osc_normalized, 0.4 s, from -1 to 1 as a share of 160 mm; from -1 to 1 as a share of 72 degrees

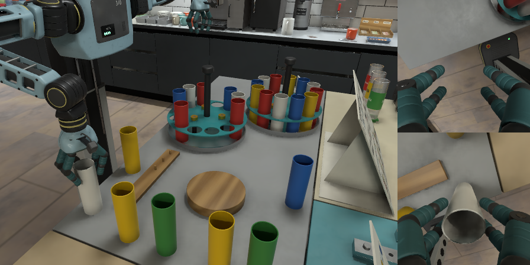R 351 -486 125, 0 0 -100, -38 -93 -1, 44, tips 19 -30 131, 19 30 131, -19 30 131, -19 -30 131. L 311 367 331, 0 0 -100, -35 -93 0, 55, tips 19 36 131, 19 -35 131, -19 -35 131, -19 35 131. Base. Camera 853 -936 593, -33 80 -50, 92 39 0

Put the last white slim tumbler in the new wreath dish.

[0.000, 0.000, 0.000, 0.000, 0.000, 0.000, 0.59, 0.000, 0.034, -0.003, 0.000, -0.033, -0.003, 0.000, -0.042, -0.006, 0.000, 0.041, -0.006, 0.000, 0.000, 0.000, 0.000, 0.000, 0.000, 0.02, 0.000, 0.000, 0.000, 0.000, 0.000, 0.000, 0.000, 0.000, 0.000, 0.000, 0.000, 0.000, 0.000, 0.000, 0.000]
